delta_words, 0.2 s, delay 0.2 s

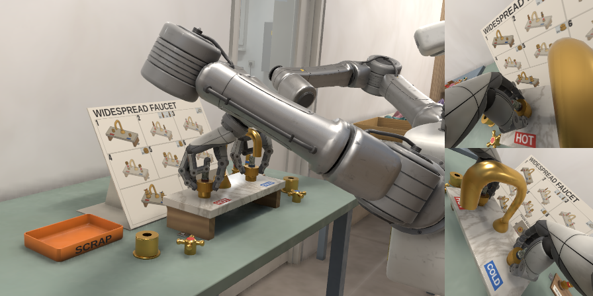R 95 320 1278, 2 100 1, -99 2 11, 31, tips 15 27 134, 26 74 135, 7 75 135, -11 43 65. L -25 321 1112, 1 100 2, 99 -1 -10, 31, tips 14 -26 134, 26 -73 135, 7 -73 134, -11 -44 65. Base. Camera 428, 1 21 98, 100 -5 0

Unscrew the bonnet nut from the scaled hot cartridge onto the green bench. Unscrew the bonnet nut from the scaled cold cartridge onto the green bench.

R right 0 tipnear 1 ccw 9 tipleft 1 open 1t500500499i500501500m500501500r500500501 L away 1 tipnear 1 ccw 9 open 1t500500500i500499500m500499500r500501501 B500500500
